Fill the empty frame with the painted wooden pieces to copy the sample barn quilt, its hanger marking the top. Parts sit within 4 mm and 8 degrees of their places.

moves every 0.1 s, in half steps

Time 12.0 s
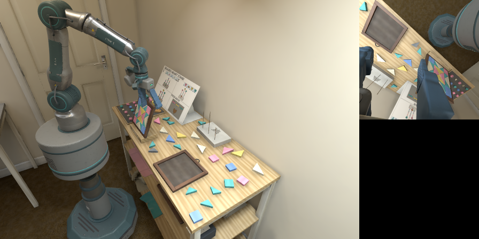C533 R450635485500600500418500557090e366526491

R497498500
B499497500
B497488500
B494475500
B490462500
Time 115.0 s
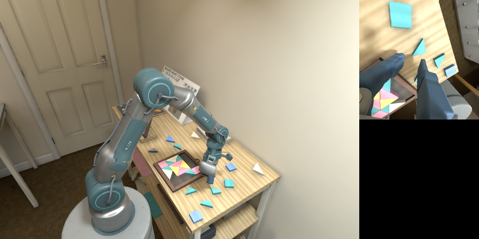C533 R531699408490597478465476409034e476569394

R514544454496548500500
R504524481497522499500
hold
hold
hold
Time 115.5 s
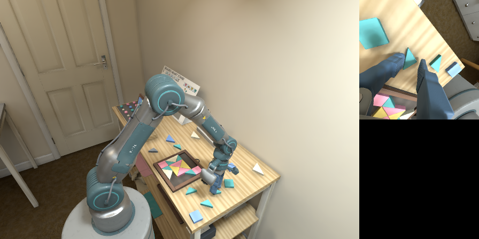C533 R533705402485597479446474420034e483572392

R497510500
R497520500
R497520500
R497508500
R497500500
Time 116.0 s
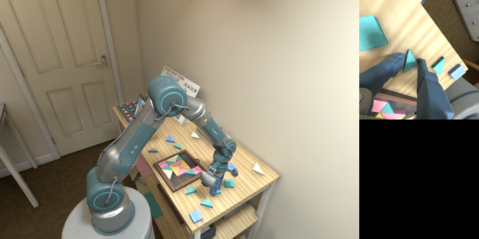C533 R533709402485597479446474420034e485574393

hold
R497498500500500500488
hold
hold
hold
hold
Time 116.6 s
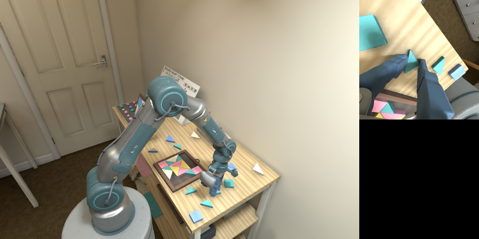C533 R533709402485596478446474420027e485574393

hold
R499494498500500500494
R499478498
R497460502
R485456519500496497500
R472464539500490500500
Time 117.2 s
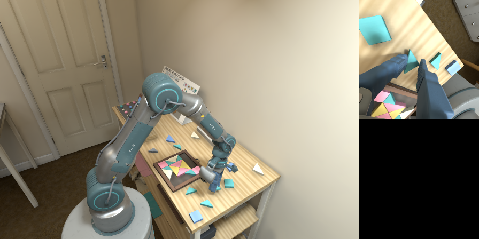C533 R531702404486597478448474419027e481571393

R457472565500482500500
R449478584500476500500
R442484592500474500500
R439492593501474502500
R441500593501474502500
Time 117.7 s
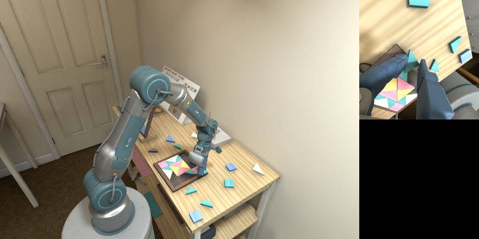C533 R520698424491596475464474411027e471568401

R443506590501474502500
R452514575503478501500
R463520556503484501500
R480514528503492501500
R493504511
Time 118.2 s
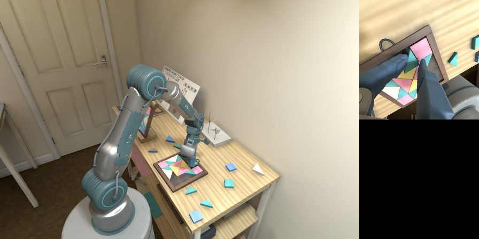C533 R509702440494596474480473406027e467570411

hold
hold
R498504499498500501500
R498508501494500502500
R498514501
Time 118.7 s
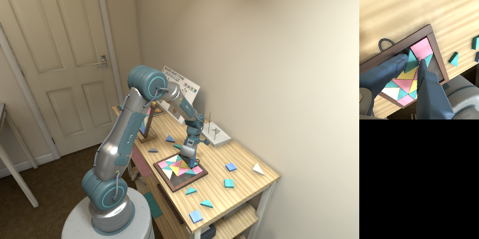C533 R509703441493596472480472406027e468571412

R498516501
R499514496
R498508492
hold
R499498496
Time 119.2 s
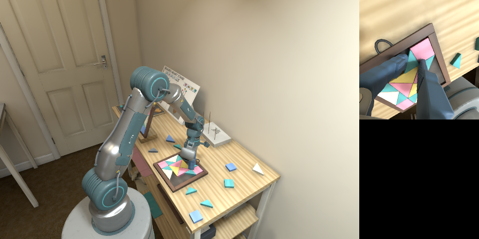C533 R509706440493596472480472406027e469573413

hold
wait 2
R498498499500500500510
R498498499500500500504
hold
hold
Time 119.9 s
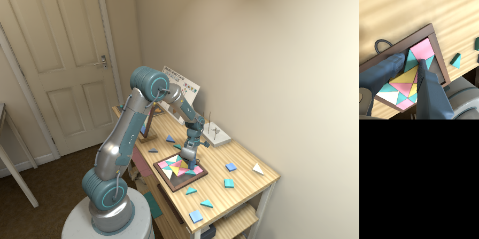C533 R509706440493596472480472406034e469573413

R500496500
R500480500
R502462499500502500517
R521452500502512499500
R546452501504528499500
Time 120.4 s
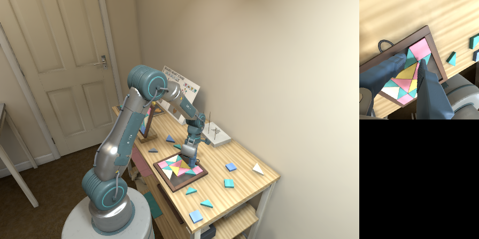C533 R510702440493596473479472406031e468571411

R579464504504546499500
R603476505506560498500
R616492504504566496500
R618502505504568495500
R616516505505568493500
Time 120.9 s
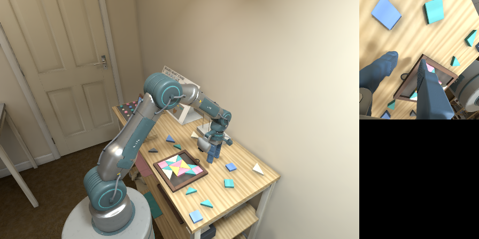C533 R533695441484597482438476425048e483579409

R612526506504566493500
R592540503503554492500
R567546504503538495500
R534532502502520496500
R510512502
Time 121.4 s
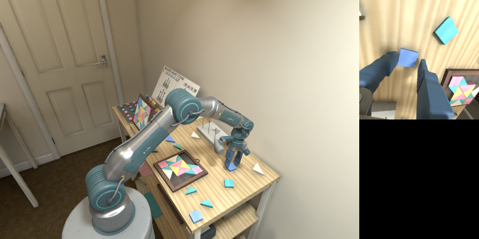C533 R558705443481598492410480462048e498593409

hold
R496496499501500498500
R498500499
R498510499
R496520501
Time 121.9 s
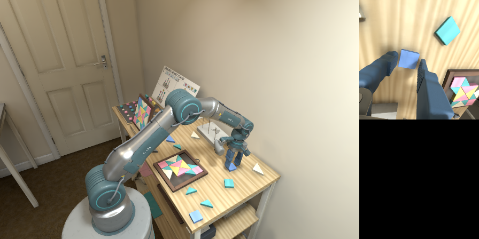C533 R558706443482598493409481462048e498593409

R496518501
R496510499
hold
R498498499501500498488
hold
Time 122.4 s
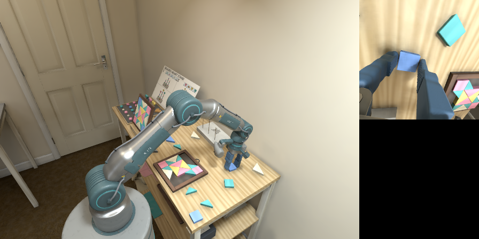C533 R558709443482598493409481462048e499594409

hold
hold
R498494499
R496478499500500500494
R494460500500502500500
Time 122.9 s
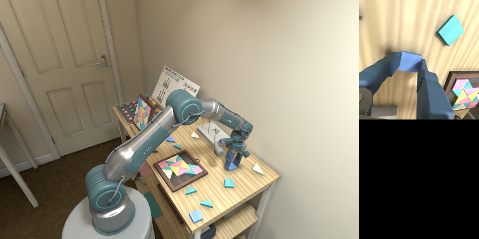C533 R558706443483598493409481462042e498593409

R480458508500512500500
R460468518500524500500
R434476529500540500500
R413480539500552500500
R398482544500562502500
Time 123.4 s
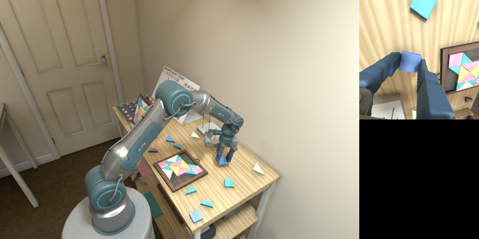C533 R543700449482598498402482492042e490584409

R392486549502568502500
R390490550502572502500
R389494550502572502500
R390496551501570502500
R389498551501570502500
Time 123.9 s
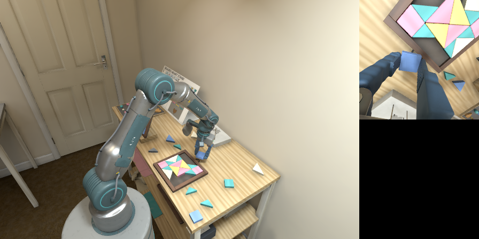C533 R516699462484598509416481552042e474573409

R396502548501566502500
R405506541503562500500
R425512532503548500500
R446514523502534501500
R472510512502518501500
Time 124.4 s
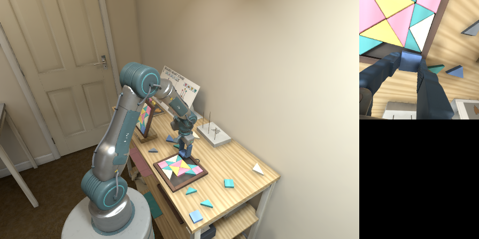C533 R496702471489598516446481582042e462568411

hold
R498498499500500500500
hold
hold
R504502498
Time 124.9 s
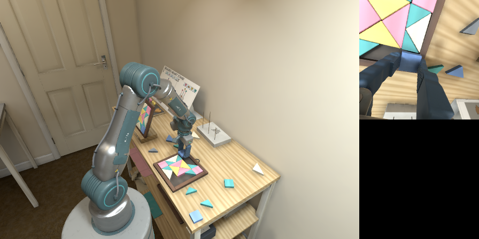C533 R496702471489598516447481582042e462568412

R505508496502500501500
R504510498
R499510497
R497506498
R494504499
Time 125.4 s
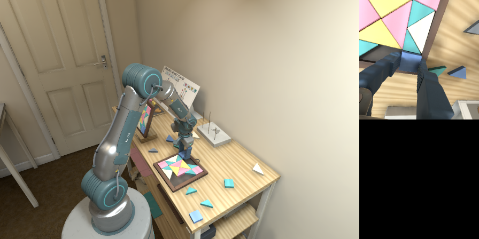C533 R497705471489598517447480582042e463569413

R494504499
R497508498
R498510499
R498510499
hold
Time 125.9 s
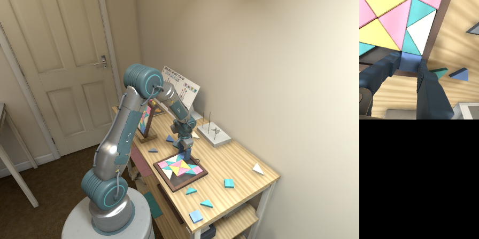C533 R496707471489598517447480582042e464570414

hold
hold
R498498499500500500510
R498498499500500500505
hold
hold
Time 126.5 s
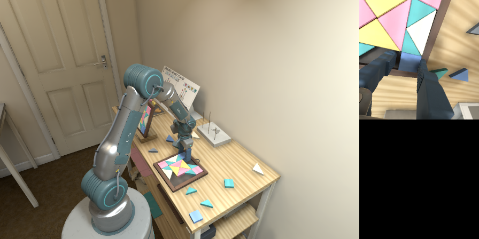C533 R496707471489598517447480582052e464570414

R499488497
R499472497
R494456506500488500500
R487448518501468498500
R475454534498440499500
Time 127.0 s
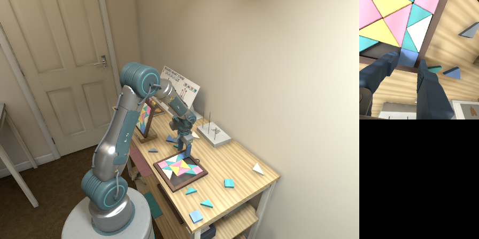C533 R495700472487598516439480577047e461568412

R465470549498414499500
R459492560500396500500
R457510562500392500500
R462526553500402500500
R470544542500424500500
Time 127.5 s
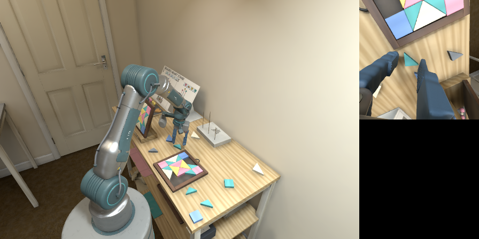C533 R486699486481598501402481505047e460574424

R483542526502452500500
R492522510502478500500
R498502500
hold
hold
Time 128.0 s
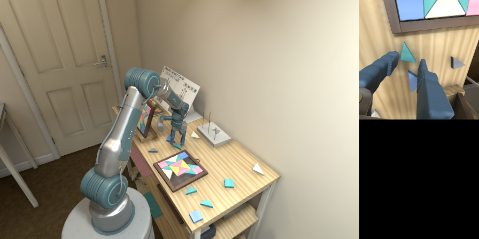C533 R483705490481598497403481483047e460579430

hold
hold
R500498498
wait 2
R500510498
R500520498
R500520498
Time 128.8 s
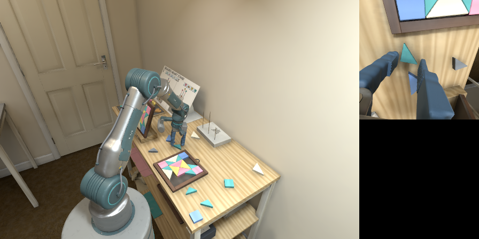C533 R484708490481598497403481484047e461580431

R500508498
R498500498
R498498498500502500488
hold
R500498498500500500500
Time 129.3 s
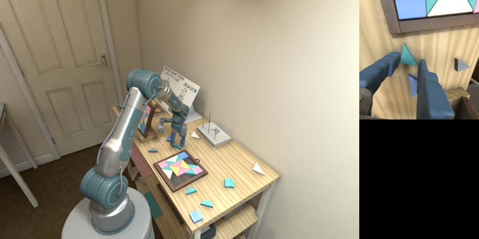C533 R484709490481598497403481485040e461580431

hold
R500494498
R498478498500500500494
R499460494500502500500
R499456472500516500500
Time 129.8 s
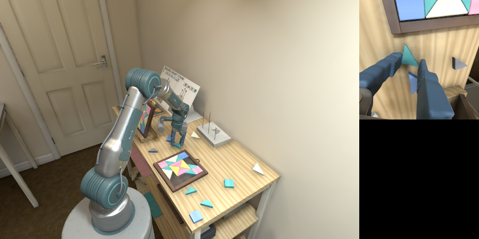C533 R484707490481598497403481484040e460579429

R500464444500534500500
R499472408500556500500
R500476380500572500500
R499484365500580500500
R500490366498580501500
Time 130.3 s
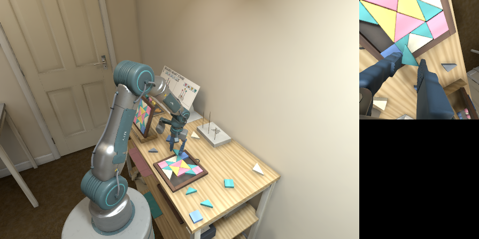C533 R484699466482598507408481533040e456565410

R500500366498580501500
R501506371498578501500
R501514391497566500500
R501520419497548500500
R499516457497526500500
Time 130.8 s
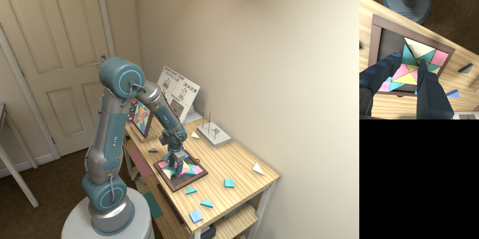C533 R484701437488598516444480580040e453558393

R500506486498508499500
R498498499
hold
hold
hold
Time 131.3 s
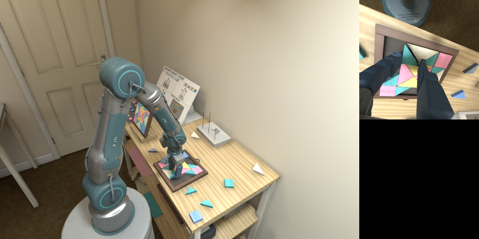C533 R484702435489598516447481582040e453558393

R498510499502500501500
R498522499
R499520502
R500510504
hold
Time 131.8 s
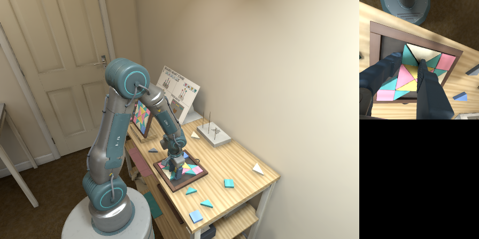C533 R484706436489598516447480582040e456560395

hold
hold
R498498499502500501510
R498498499502500501505
hold
hold
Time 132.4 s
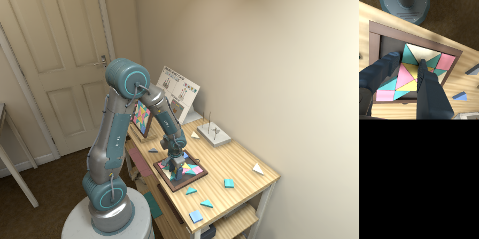C533 R484706436488598517447479582045e456560395

R498490499
R498472499
R502458488498502499504
R511452469
R523458444500504500500
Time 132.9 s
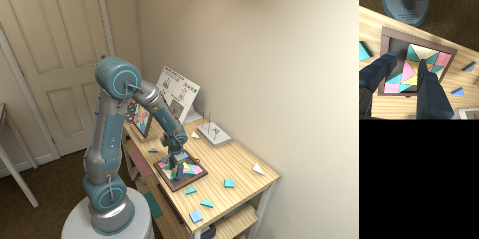C533 R486698432489598517448480583049e451557390

R534466418500504500500
R544480396500506500500
R549490383498508499500
R552500378498508499500
R551508376496508498500
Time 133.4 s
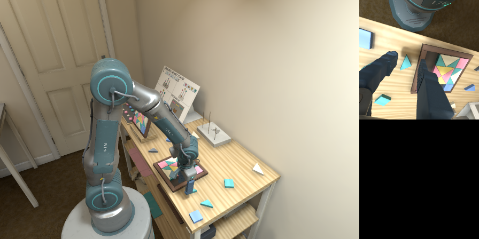C533 R496694408490598519452479585049e449555378

R550518380496508498500
R546526387496506498500
R539536403496506500500
R530546426
R517540455496502498500
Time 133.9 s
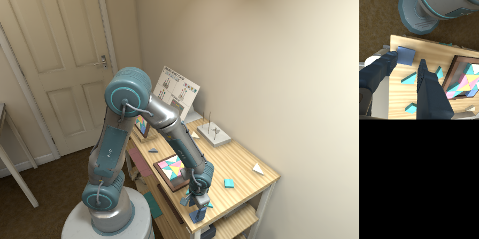C533 R508703381491598519457479588049e463559370

R506522481
R498504495
hold
hold
hold
hold
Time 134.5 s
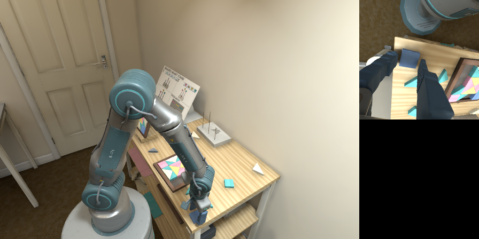C533 R509705380492598517457481588049e465560369

hold
R497498501
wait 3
R496510500
R496522500500502500500
R496520500
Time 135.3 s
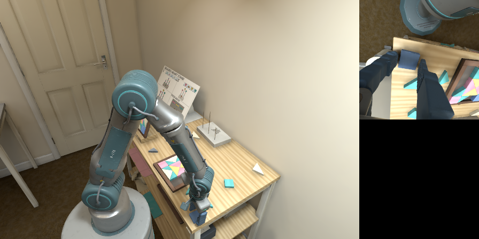C533 R508707380491598517458481589049e468561370

R497510501
hold
R498498499499500497488
hold
R496498498500500500500
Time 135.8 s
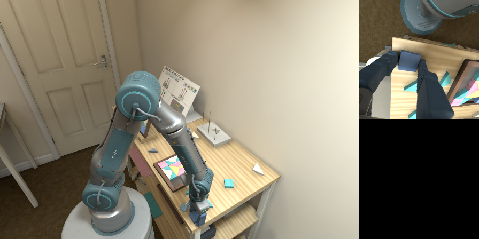C533 R509709380492598517458481589049e469562370

hold
hold
hold
R497496501500500500494
R497480501
R497462501500496500500
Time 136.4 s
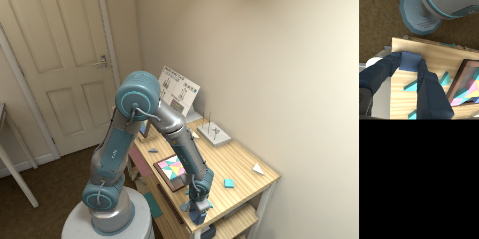C533 R508708381492598517458481589042e468561370

R489458511500482500500
R480466526500466500500
R467474547500442500500
R457480561500420500500
R450484570500404500500
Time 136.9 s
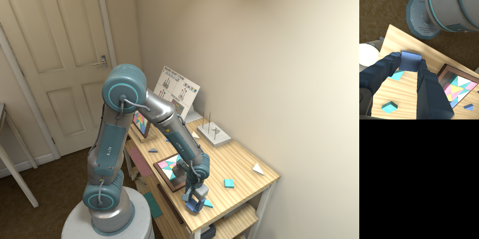C533 R503700389487598512427482566042e459558374

R446488577501398501500
R445492578501394502500
R447498577501396502500
R450504574500400502500
R455508566502410502500
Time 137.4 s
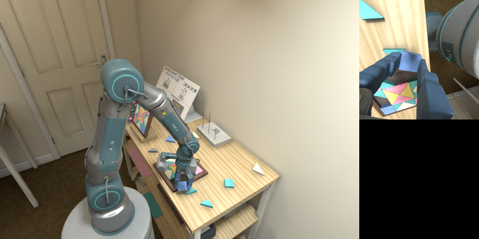C533 R490699408482598496403481483042e454557385

R463514552502428502500
R473516536501448502500
R485512520502472501500
hold
R498500499
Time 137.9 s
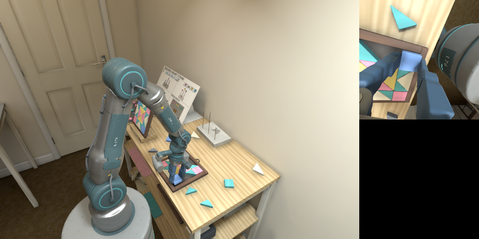C533 R484702416484598489418481447042e454559392

hold
hold
R497506501
R497514501501500503500
R498514503
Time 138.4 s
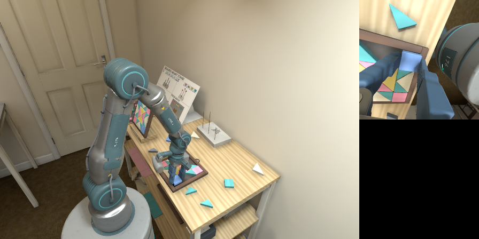C533 R484704416483598490418480447042e456559393

R498506503
R496504502
R496508500
R497512501
R498510499
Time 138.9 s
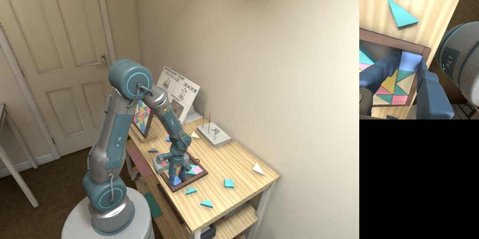C533 R484707417483598490418480447042e458561395

hold
R498500499
hold
hold
R498500499502500501510
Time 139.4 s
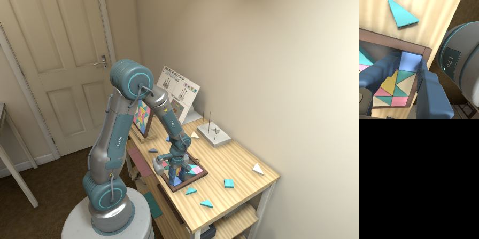C533 R484707417483598490418480447042e459561396

R498500499500500500504
R498500499500500500500
hold
hold
hold
R498488499
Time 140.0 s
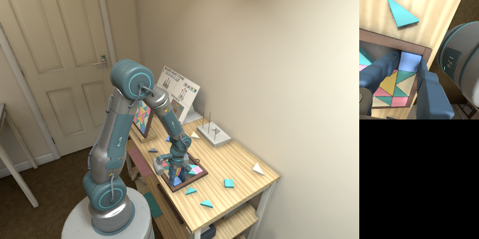C533 R484708417483598490418480447046e459561396

R498472499
R505458496500510500488
R512456491500526500500
R526462485500548500500
R539470478499570502500
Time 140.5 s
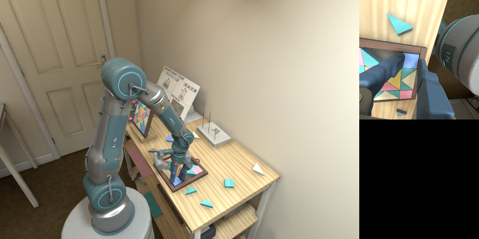C533 R487699416481598493410480462034e454558389

R549476471499588502500
R555482469499598504500
R557488468500604502500
R560492467500604502500
R560498466501604502500
